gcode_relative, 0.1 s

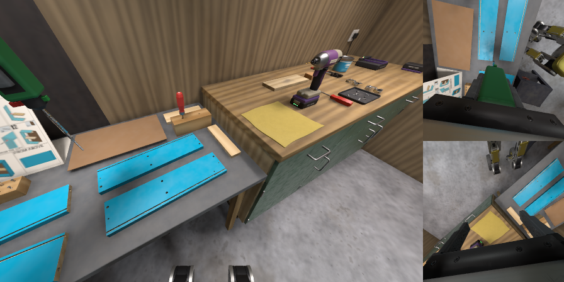R 348 -205 488, 0 0 -100, 0 100 0, 110. L 359 328 384, 1 1 -100, -90 -43 -1, 42. Base. Head 0 44. Camera 122 0 463, 72 0 -70, 0 -100 0

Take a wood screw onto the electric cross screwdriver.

T2 G91 G1 X0.0 Y0.0 Z0.0 A0.0 B0.0 C0.0 S32.2
M100 (base) 0.9 0.0 3.0
